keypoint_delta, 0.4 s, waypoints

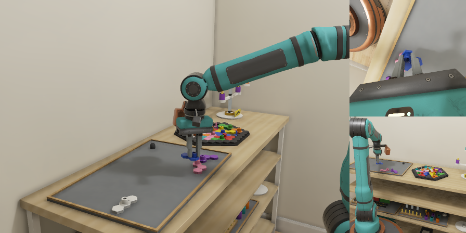R 65 415 1066, 0 100 0, -97 0 -24, 18. Camera 511, 0 26 97, 100 0 0

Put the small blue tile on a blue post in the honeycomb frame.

R555496612479500505523500496
